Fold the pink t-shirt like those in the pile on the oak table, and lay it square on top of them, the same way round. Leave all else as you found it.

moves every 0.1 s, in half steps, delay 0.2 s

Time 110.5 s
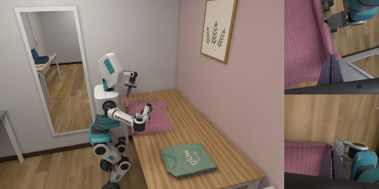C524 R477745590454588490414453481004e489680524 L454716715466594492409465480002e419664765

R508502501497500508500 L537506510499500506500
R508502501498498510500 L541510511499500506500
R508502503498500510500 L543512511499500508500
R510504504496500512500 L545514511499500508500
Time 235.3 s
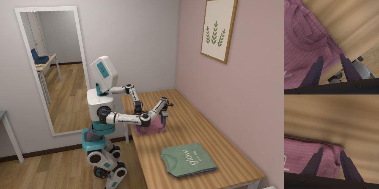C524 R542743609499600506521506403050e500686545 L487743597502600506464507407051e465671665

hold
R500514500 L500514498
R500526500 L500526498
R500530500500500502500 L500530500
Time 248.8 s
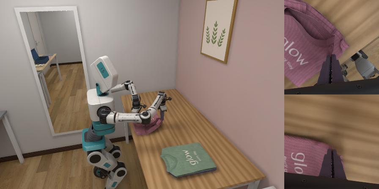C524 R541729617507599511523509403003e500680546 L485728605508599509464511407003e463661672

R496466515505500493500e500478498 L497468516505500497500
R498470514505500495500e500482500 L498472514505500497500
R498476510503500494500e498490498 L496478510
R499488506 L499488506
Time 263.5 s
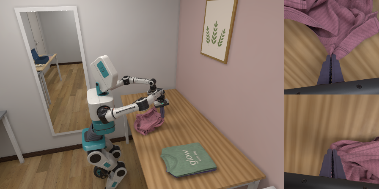C524 R545726614512599503403512478002e497655549 L532726671512599498408511536003e456665702

R533536509501500496500 L533536507501500496500
R531536507501500494500 L533534507503500494500
R529534507501500494500 L529534507503500494500
R528530504501500494500 L527532506501500494500
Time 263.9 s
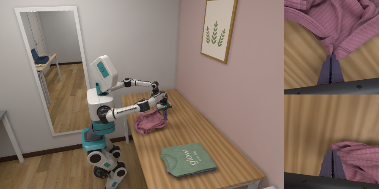C524 R552734616514599503404515478002e498660553 L539734672514599499408513536003e459669697

R524528504e502512514 L526528504501500494500
R521526505503500496500 L521526505501500494500
R519524505501500496500 L518524503
R516520503501500496500 L516520503501500496500
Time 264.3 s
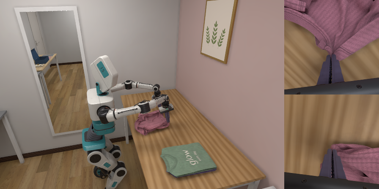C524 R557741617518598504404518478002e499664556 L545741673518598500408517537003e461673694

R508510501
L502502502
hold
hold
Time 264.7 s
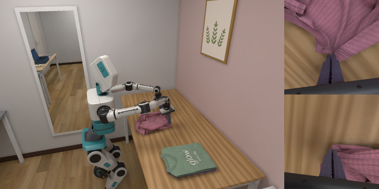C524 R560744617520598505404520478002e499666557 L547744674520598500409519537003e461675693

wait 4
R500500500500500500510 L500500500500500500510
R500500500500500500506 L500500500500500500506
hold
hold
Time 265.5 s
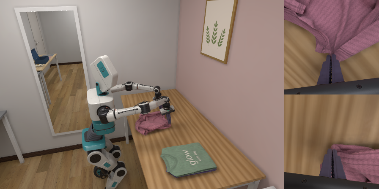C524 R560744617520598505404520478007e499666557 L547744674520598500409519537003e461675693

hold
hold
hold
hold
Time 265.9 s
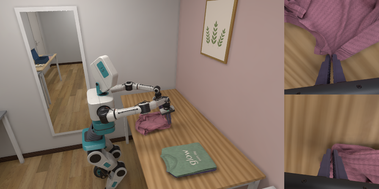C524 R560744617520598505404520478007e499666557 L547744674520598500409519537008e461675693

R500500502500500500509 L500500498500500500509
hold
R500500500
hold
R500500500500500500508 L500498500500500500508
hold
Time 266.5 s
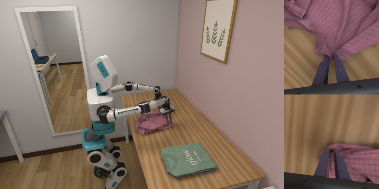C524 R560744617520598505404520478016e499666557 L547744674520598500409519537017e461675693

R500498500500500500508 L500498500500500500508
hold
R500498500500500500508 L500498500500500500508
R500498500 L500496500
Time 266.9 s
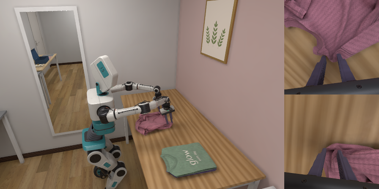C524 R560744617520598505404520478032e499666557 L547744674520598500409519537033e461675693

R500496500500500500505 L500496500500500500504
R500494500 L500496500
R500492500 L500494500
R500488500 L500486500
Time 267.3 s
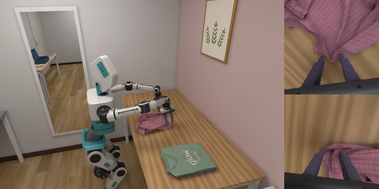C524 R560743617520598505404520478045e499665557 L547743674520598500409519537045e461674693

R500482500 L500480500
R500476500 L500476500
R500472500 L500474500
R500470500 L500470500
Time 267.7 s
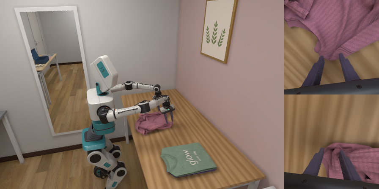C524 R560739617520598505404520478045e499664557 L547739674520598500409519537045e461672693

R500470500 L500470500
R500472500 L500474500
R500474500498492500500 L500476502500494502500
R498476500498480500500 L500476502498484502500
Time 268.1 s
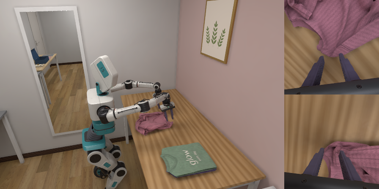C524 R560733617520598505404520478045e498661557 L547733674520598500409519537045e461670692

R494476501496470501500 L496478501498478500500
R492476499494466501500e496486499 L493480505498476500500e497482506
R489476502496466501500e496484499 L493480507496476501500e495482505
R486478500496466501500 L491480507496476501500e495482505
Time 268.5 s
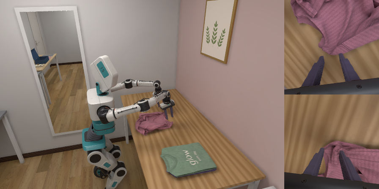C524 R559727617518598505411519459045e498659557 L547728675520598502404519523045e461667692

R482478499496466501500 L487482508496476501500e494486513
R478476500495466503500 L484480512496476501500
R476476500493468503500 L482480513496476501500
R474478498494468501500 L480482513498478502500
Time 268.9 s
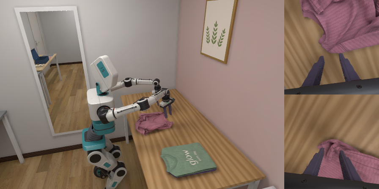C524 R555722617515599507424516437045e497656555 L544724676519598502402518504045e459663695

R472478498496466501500 L479482515498478502500
R470476497495466503500 L477482517496476501500
R468476499495466503500 L473482518496476501500
R464476500496466501500 L473482520496476501500
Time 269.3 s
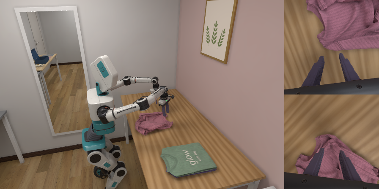C524 R549717617513599507442513419045e496654552 L539720680517598503403518486045e456661700

R462478498494468501500 L473482520496476501500
R460478498494468501500e492480489 L468482521496476501500
R458478499495466503500 L466484523498476502500
R456476497495466503500 L466484523498476502500
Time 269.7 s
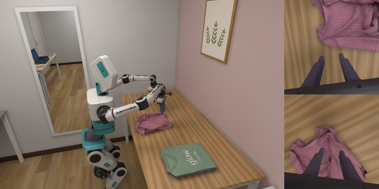C524 R541712617511599506465509407045e495651549 L533716684517599503407517468045e451658707

R454478497495466503500 L466484523495476503500
R452478498496468501500 L464484525495476503500e473484528
R450476498494468501500 L461484526496478501500
R448476498493466503500 L461484526496478501500
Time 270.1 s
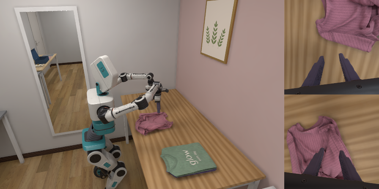C524 R531707616508600505489505401045e494648545 L525712689515599503414515451045e446656714

R448478498493466503500 L461486528496476501500
R448478498495466503500 L459486528498476502500
R454480497495472503500e491486492 L464488525498480502500
R474488498498486502500 L482494513498490502500
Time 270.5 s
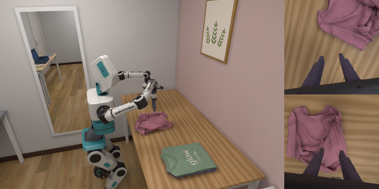C524 R520702616506600502515501401045e492645543 L517709695514599503424513436045e438654721

L495500503
hold
hold
R506508503500506500500
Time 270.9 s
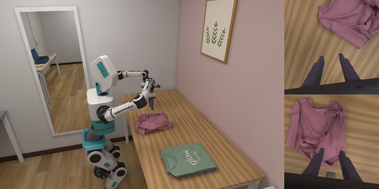C524 R516701615505600502521500402045e492644543 L514708697514599503427512433045e436654723

R511514506500514500500
R513518506500518502500
R515518506502520500500
R517518507502524500500
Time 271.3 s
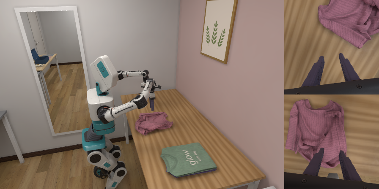C524 R518703616505600501513500401045e492645545 L514708697513599503427512433045e436654723

R517520507500526500500
R517524509500526500500
R519524509500526500497
R521524509502528502497
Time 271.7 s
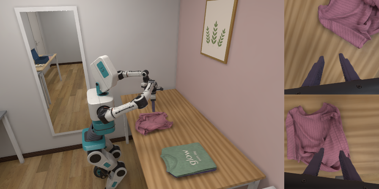C524 R522708618505600501494501400045e493647547 L514708697513599503427512433045e436654723

R523526510502530502500
R523528510500532500500e503506519
R523528510500532500500e503504521
R522528512502532500500
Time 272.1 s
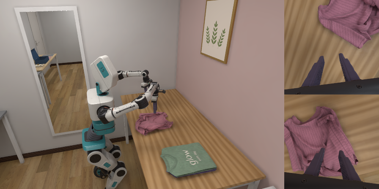C524 R527713620503600500472501404042e495649551 L514708697513599503427512433045e436654723

R525530510502534500500
R525530510502534500500
R524528512500534500500
R524528512500534500500
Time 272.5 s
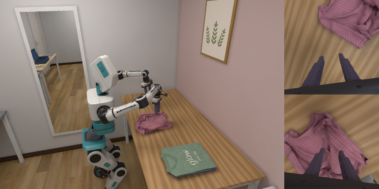C524 R532720622502600500448501414042e496652555 L514708697513599503427512433045e436654723

R524528512502534500500
R523530510502534500500
R523528510500532500500
R523528510500530500500
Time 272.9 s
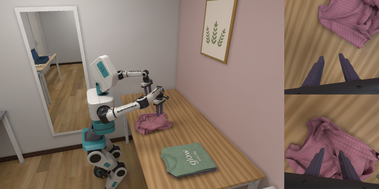C524 R537726625501600500428501431042e497656561 L514708697513599503427512433045e436654723

R523526510502530500500
R521526509502530500500e499512522
R521524509500528500497
R519522509500526500497
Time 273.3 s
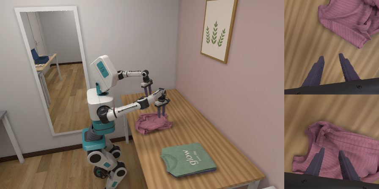C524 R542732627501600500414500449042e497660566 L514708697513599503427512433045e436654723

R517522509500524500497
R517520509502522500497
R515518506502522500500
R513516506500520500500
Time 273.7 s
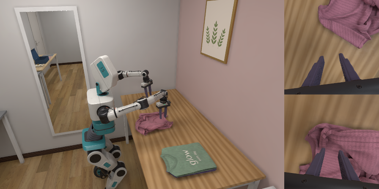C524 R545737629500600500406500466039e496665572 L514708697514599503427512433045e436654723

R511514506500516500500
R507508505500510498500
R504502501
hold
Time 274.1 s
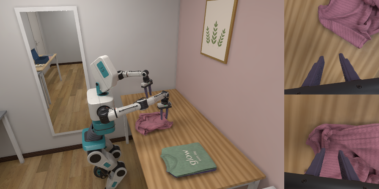C524 R548740630500600500402500478039e496667576 L514708697513599503427512433045e436654723

hold
R502510498
R503522496
R503530494
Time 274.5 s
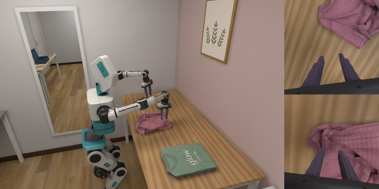C524 R548740630500600500402500478039e496668575 L514708697514599503427512433045e436654723

R503532494500498502500
R505528495
R503524496
R502514498
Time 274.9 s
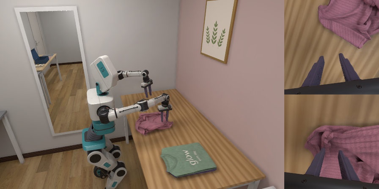C524 R549747628499600500403499477039e496672576 L514708697513599503427512433045e436654723

hold
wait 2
R500502500
R500504500
R500506500
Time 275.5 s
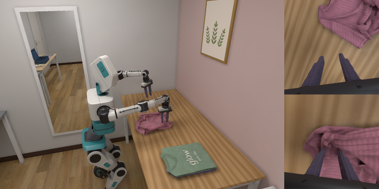C524 R549749628500600500403500477039e496673575 L514708697513599503427512433045e436654723

R500508500
R500508500
R500506500
R500506500
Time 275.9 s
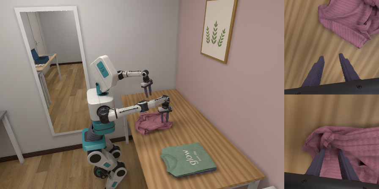C524 R549750628499600500403499477039e496674576 L514708697513599503427512433045e436654723

R500506500
R500504500
R500504500
R500506500
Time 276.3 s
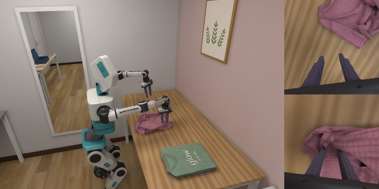C524 R549751628499600500403500477039e496674576 L514708697513599503427512433045e436654723

R500506500
R500506500
R500508500
R500508500
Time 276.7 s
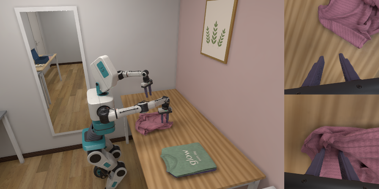C524 R549752628500600500403500477039e496675576 L514708697513599503427512433045e436654723

R500510500
R498510500498500500493
hold
R496508499500500500490
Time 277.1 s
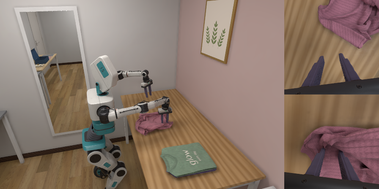C524 R549753628500600500403500477039e496675576 L514708697514599503427512433045e436654723

hold
R494508497500500502490
hold
R494508499500500502492
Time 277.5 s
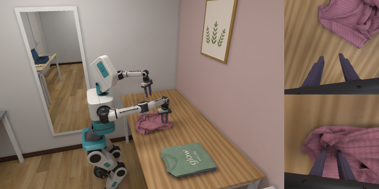C524 R549753628501600500403501477021e497675575 L514708697514599503427512433045e436654723

R494508499
R492508497500500502494
hold
R494508497
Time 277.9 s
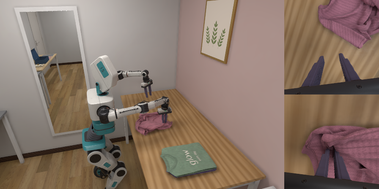C524 R548753628501600500403501478008e497674573 L514708697514599503427512433045e436654723

R494508499
R494508499
hold
hold
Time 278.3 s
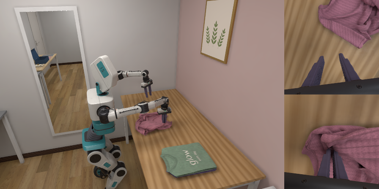C524 R548753628501600500403501478008e497674573 L514708697514599503427512433045e436654723

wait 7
R496508497
R495500495
R491490492498498502500
R489482490498496502500
R489474490
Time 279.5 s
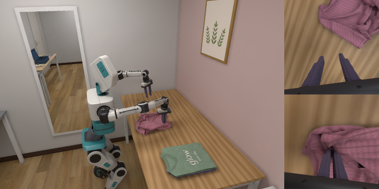C524 R547752628500600500403500477007e498673571 L514708697514599503427512433045e436654723

R490468488500498500495
R490466488500496500500
R488466488500496502500
R487464490500496502500
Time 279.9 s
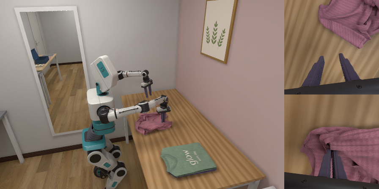C524 R545746625500600500403500475005e498668566 L514708697513599503427512433045e436654723

R488464488500496500500
R490464488500496500500
R492468489
R491470491500496502500e496476489
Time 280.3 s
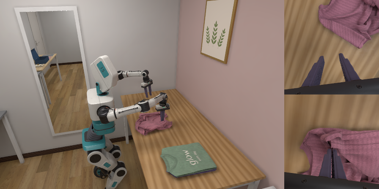C524 R542739623500600500404500472003e498664562 L514708697513599503427512433045e436654723

R491476492
R493480495500498500500
R496488497
hold
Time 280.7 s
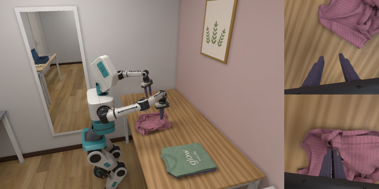C524 R540733621499600500405499470003e498660559 L514708697514599503427512433045e436654723

R500500500
hold
hold
hold
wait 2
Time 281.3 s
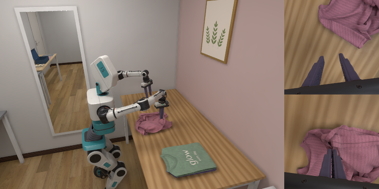C524 R540732621499600500405499470003e498659559 L514708697513599503427512433045e436654723

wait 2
R494492487500496500500 L501500494500494498500
R486484471500490500500 L504500490499490496500
R484478463500488500500 L504500485499490496500
R482476461500488500500 L505500483499490496500
R481474456500486500500 L507502481499488496500
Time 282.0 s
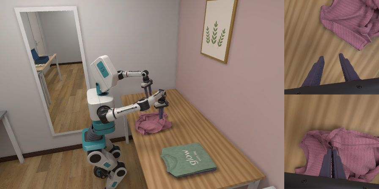C524 R537729616500600500407499464003e497657553 L515708695516599503431513428045e436654723

R479474454500484500500 L507504479497486493500
R477474452500484500500 L508504475497486493500
R477474452500484502500 L510506473499484494500e503492492
R478472450500482502500 L513506470499484494500
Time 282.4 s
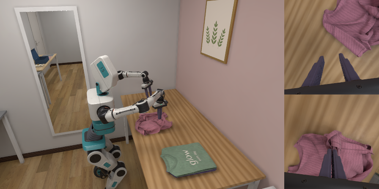C524 R533723606500600500411500454003e495654540 L516709690519598503439515422045e437654722

R476474446500480502500 L514506466497484491500
R476476446498480500500e478486446 L514508464497482491500
R476478446498480500500 L514510462497482491500
R477480444500480502500 L517510458497482491500
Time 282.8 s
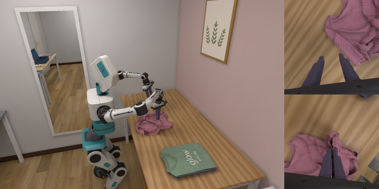C524 R528717594500600500419500442003e492652528 L519710683524597505451517414045e439653719

R479482444500480502500 L519510456497480491500
R479488444500478500500 L520512451495480491500
R478492446500478500500 L520514451493480491500e520498475
R480496448498478502500 L523516447494480489500e521496471
